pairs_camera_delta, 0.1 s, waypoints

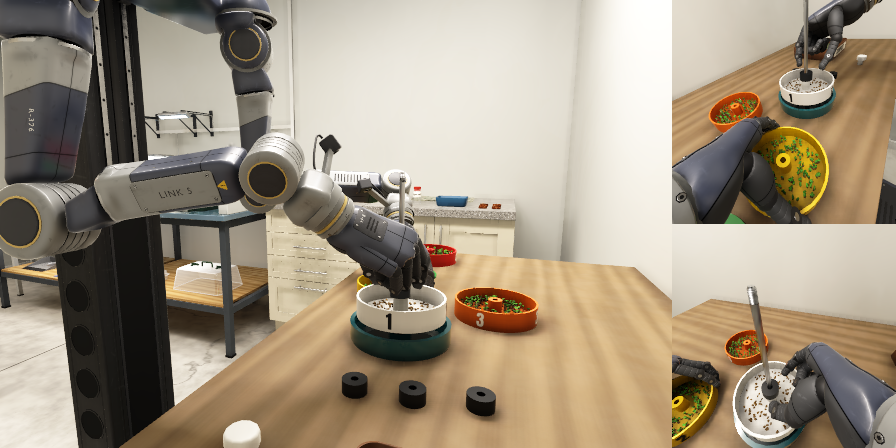R 85 77 573, 23 71 67, 93 5 -37, 26, tips 15 18 124, 15 76 126, 7 43 72, -10 41 62, -22 40 57. L 103 119 791, -39 92 -11, -54 -13 83, 96, tips 16 25 115, 21 -119 116, 4 -118 118, -13 -114 117, -28 -110 98. Base. Camera 268, -1 -99 -16

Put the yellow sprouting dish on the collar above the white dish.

R: position x=-22 y=-5 z=-53 rotation rx=-0.1 ry=-6.9 rz=-1.1 grip=-1 thumb thumb_x=+0 thumb_y=+0 thumb_z=+0 index index_x=+0 index_y=+0 index_z=+0 middle middle_x=+0 middle_y=+0 middle_z=+1 ring ring_x=+0 ring_y=+0 ring_z=+3 little little_x=+0 little_y=+0 little_z=+2 | L: position x=-1 y=+0 z=+0 rotation rx=+0.0 ry=-0.4 rz=+0.1 thumb thumb_x=-1 thumb_y=-5 thumb_z=+3 index index_x=-1 index_y=+11 index_z=+5 middle middle_x=+0 middle_y=+6 middle_z=+4 ring ring_x=+0 ring_y=+2 ring_z=+1 little little_x=+0 little_y=+3 little_z=+2 | base forward=+0 left=+0 turn_left=+0.0
